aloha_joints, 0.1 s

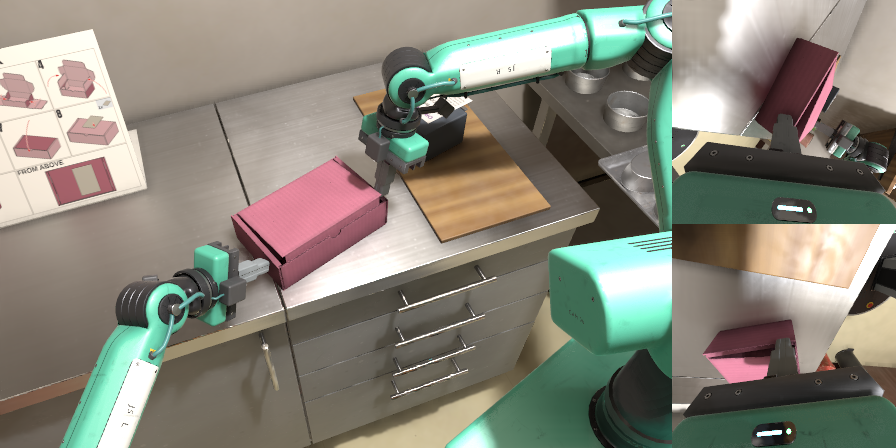R joints 126 34 -116 102 -54 71 -36, 560 -110 80, -1 22 -98, -100 -4 0, 0. L joints 71 59 -63 114 -67 50 -109, 566 138 55, 21 -84 -50, 33 -42 84, 0. Torso joints 447. Base. Camera 48 333 786, 54 -36 -76, -60 -80 -4
[1.243, 1.030, -1.093, 1.989, -1.172, 0.868, -1.894, 0.00, 2.198, 0.599, -2.018, 1.772, -0.951, 1.240, -0.621, 0.00, 0.447, 0.000, 0.000, 0.000]

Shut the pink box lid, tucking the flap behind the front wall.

[1.246, 1.020, -1.097, 1.989, -1.183, 0.865, -1.882, 0.00, 2.197, 0.591, -2.015, 1.771, -0.950, 1.236, -0.615, 0.00, 0.447, 0.000, 0.000, 0.000]
